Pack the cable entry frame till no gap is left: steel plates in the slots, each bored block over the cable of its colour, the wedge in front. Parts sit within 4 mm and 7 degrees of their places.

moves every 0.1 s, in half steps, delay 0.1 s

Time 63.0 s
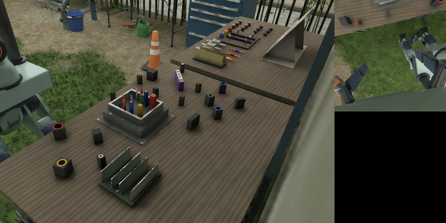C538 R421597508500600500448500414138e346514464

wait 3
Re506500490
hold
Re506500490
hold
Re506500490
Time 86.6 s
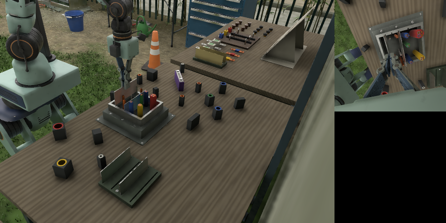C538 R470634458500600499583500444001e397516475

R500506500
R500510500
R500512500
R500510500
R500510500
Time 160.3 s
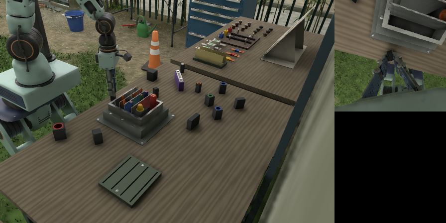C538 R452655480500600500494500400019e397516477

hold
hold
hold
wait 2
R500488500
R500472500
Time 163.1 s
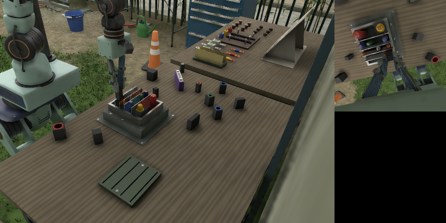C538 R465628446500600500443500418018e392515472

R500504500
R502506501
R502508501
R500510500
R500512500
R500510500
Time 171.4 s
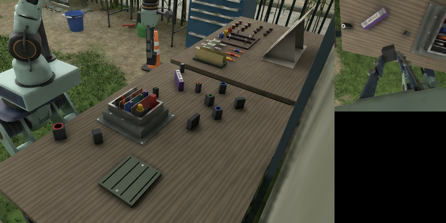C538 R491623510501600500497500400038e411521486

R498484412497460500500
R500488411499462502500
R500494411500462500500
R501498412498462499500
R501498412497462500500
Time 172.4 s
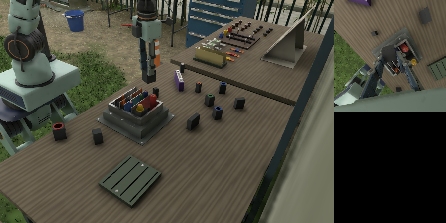C538 R490620462501600500564500423038e408519472

R499504415497464500500
R499508421498466499500
R500516438500474500500
R501524456500484500500
R500526479
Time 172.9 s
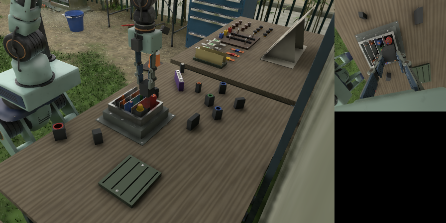C538 R490624443500600501582500443038e411521466

R500522494
R502514501
R502508501
R499504502
hold
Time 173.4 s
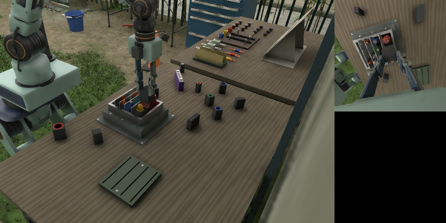C538 R490627442500600500582500443038e413522466

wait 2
R500500500
R500504500
R497508500
R497510500
R500510500
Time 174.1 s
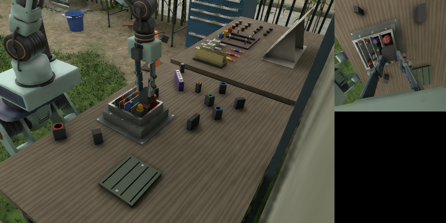C538 R490629442500600500582500443038e413522466

R502510501
R500510500
R500510500
R500510500
R500510500
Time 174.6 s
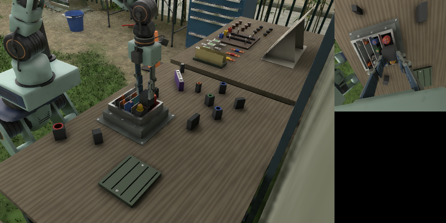C538 R490632442500600500582500443038e414522465

R500510500
R500510500
R500510500
R500510500
R500510500
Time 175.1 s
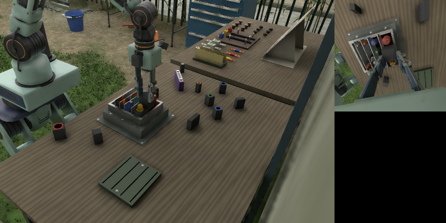C538 R490635442500600500582500443038e415523465

R500510500
R500510500
R500510500
R500508500
R500506500
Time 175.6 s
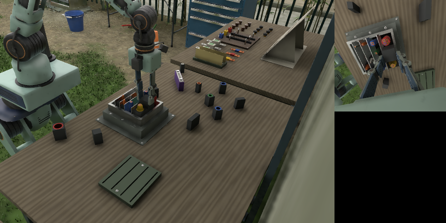C538 R490638442500600500582500443038e416523465

R500506500500500500510
R500504500500500500507
R500500500
hold
hold
hold
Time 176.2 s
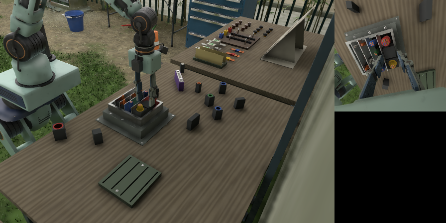C538 R490638442500600500582500443045e417524465

R500488500
R500474500
R500460500
R499452502
R500458500
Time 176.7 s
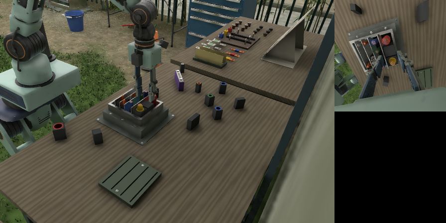C538 R490632442501600500582500443045e415523465

R500472500
R500484500
R500490500
R500494500
hold
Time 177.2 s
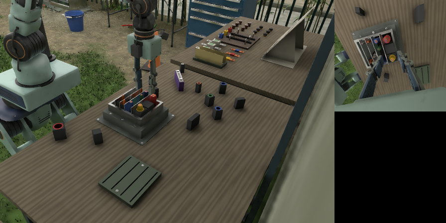C538 R490626442500600500582500443045e412521466

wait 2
B500501500
B501504500
B503509500
B505514500
B507519500
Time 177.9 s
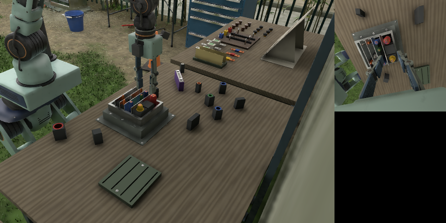C538 R491626444501600500582500443045e413521467

B508523500
B509526500
B510529500
B511533500
B512535500
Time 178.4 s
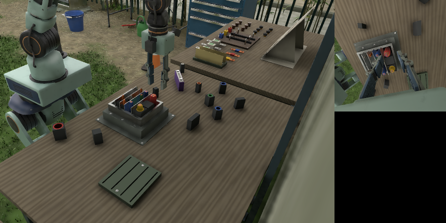C538 R503626453501600500582500443045e426521478

B512536500
B513537500
B513537500
B512537500
B512536500
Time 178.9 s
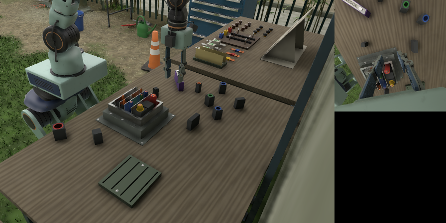C538 R519626467500600500582500443045e443521492

B512534500
B511532500
B510530499
B509526499
B508522500
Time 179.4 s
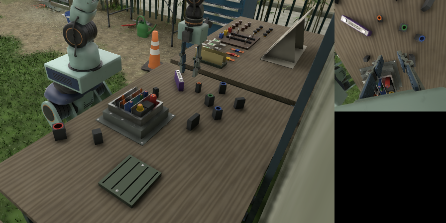C538 R533626478500600500582500443045e454521501

B506518500
B504514500
B503509500
B502504500
hold
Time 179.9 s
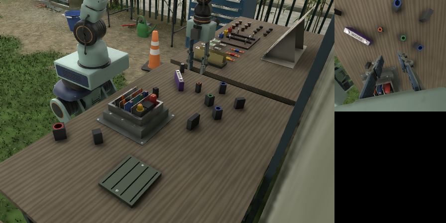C538 R540626484500600500582500443045e461521508

hold
hold
hold
R509498505500496500500
R522498514500492500500
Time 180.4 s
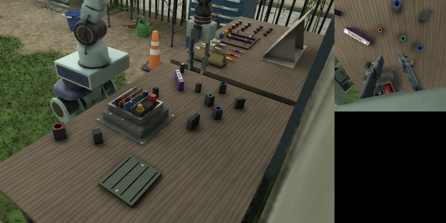C538 R541626484500600500583500444045e462521507

R545502527500486500500
R561510539500480500500
R578514547500474500500
R587516552500470500500
R588524554498468499500
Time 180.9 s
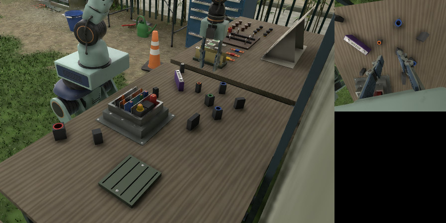C538 R556627494500600501591500459045e472526508

R584532553498470499500
R572544545498470499500
R560554535501470498500
R539556522501476498500
R521550512500482497500
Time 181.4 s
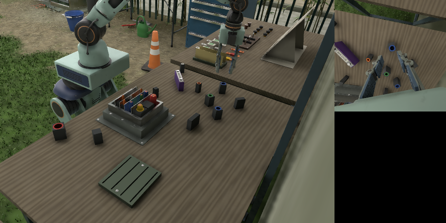C538 R576640506499600500599501488045e493542509

R509538505500490497500
R503528500501494498500
R500518497
R498508499
R500502500
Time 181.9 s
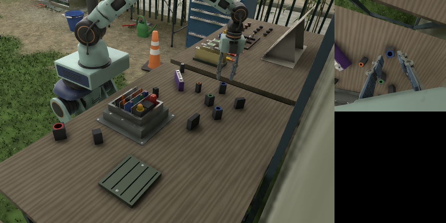C538 R577647507500600500600500494045e495545508

hold
hold
R499508502
R499518502
R500528503498502499500
R502532501
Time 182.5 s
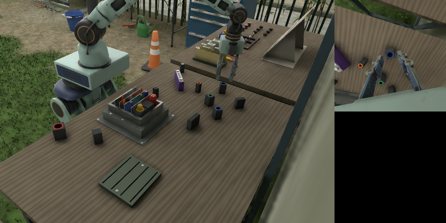C538 R577649507500600500600500494045e495545508

R500526500
R501520498
R500512500
R500506500
R500502500
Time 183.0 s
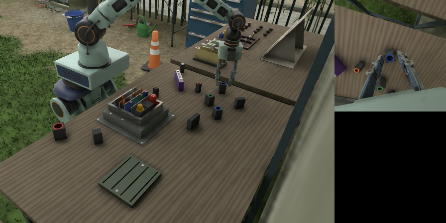C538 R577656507501600500600499493045e497547508

R500500500500500500460
R500500500500500500460
R500500500500500500460
R500500500500500500462
hold
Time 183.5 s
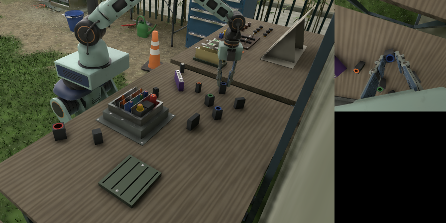C538 R577656507501600500600499493029e497547508

hold
hold
hold
R500490500
R498474499
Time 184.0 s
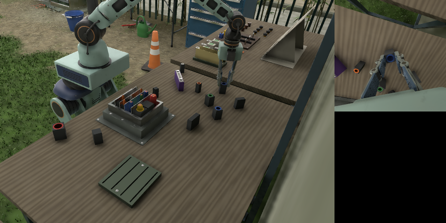C538 R577656507501600500600499493028e497547508

R496450499
R493432496500502500500
R482416490500504503500
R467408483500506503500
R449412473500510500500e442446503
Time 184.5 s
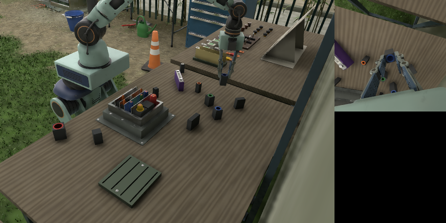C538 R574639505500600500600500491028e489539508

R433426464500512500500
R423444458502514501500
R417458453500516503500
R411472451500516503500
R409482449499516502500
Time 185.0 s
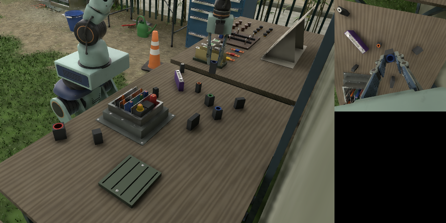C538 R557623496501600500598499480028e473527508

R408492448499516502500
R408496448500516503500
R405498448500518503500
R406500447500518500500
R405500448500518500500
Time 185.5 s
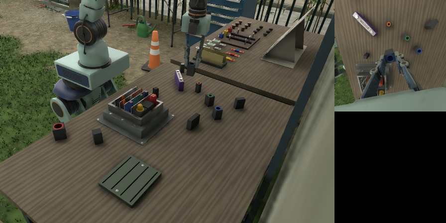C538 R532620482500600500594499465028e453518508

R408500448500516503500
R408500448500516503500
R408502448499516502500
R412502452499514502500
R420504456499512502500
